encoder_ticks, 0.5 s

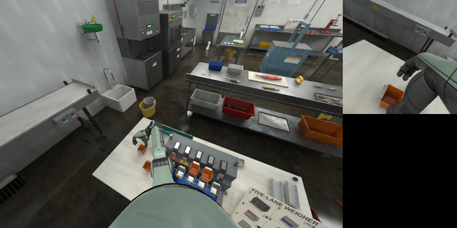R joints -14 32 53 39 -78 -58, 607 287 119, -25 8 -96, 31 95 0, 78, tips 19 8 149, 31 105 150, 8 105 150, -13 49 80. Torso joints 772. Base. Head 3 45. Camera 111 4 995, 71 3 -71, 5 -100 0
1883,2410,2655,2497,1163,1383,78,19,8,149,31,105,150,8,105,150,-13,49,80,772,0,0,2048,2079,2561

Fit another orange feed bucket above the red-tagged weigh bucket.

1883,2415,2600,2505,1206,1352,78,19,8,149,31,104,150,8,105,150,-13,48,79,772,0,0,2048,2078,2561
